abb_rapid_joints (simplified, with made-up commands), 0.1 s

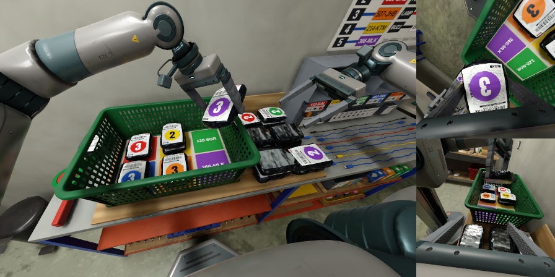R joints 100 95 -86 105 -37 85 -69, 423 -442 309, 10 79 -60, 99 -12 1, 128. L joints 100 9 -75 101 -76 71 48, 480 -193 333, -6 -53 -85, 72 56 -41, 120. Torso joints 628. Base. Head -18 46. Camera 131 -28 595, 66 -22 -72, -31 -95 0
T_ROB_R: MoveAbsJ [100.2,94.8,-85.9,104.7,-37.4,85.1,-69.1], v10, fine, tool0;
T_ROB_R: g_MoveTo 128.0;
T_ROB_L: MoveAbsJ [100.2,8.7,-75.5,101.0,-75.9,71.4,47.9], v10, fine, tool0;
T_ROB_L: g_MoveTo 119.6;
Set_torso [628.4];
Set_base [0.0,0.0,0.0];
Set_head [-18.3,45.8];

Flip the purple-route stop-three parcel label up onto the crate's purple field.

T_ROB_R: MoveAbsJ [101.3,95.4,-84.5,106.5,-48.4,91.1,-66.4], v300, fine, tool0;
T_ROB_L: MoveAbsJ [103.1,6.2,-79.1,99.7,-74.7,74.9,57.7], v150, fine, tool0;
T_ROB_L: g_MoveTo 109.3;
Set_torso [626.0];
Set_base [0.0,-0.1,0.0];
Set_head [-18.1,45.8];
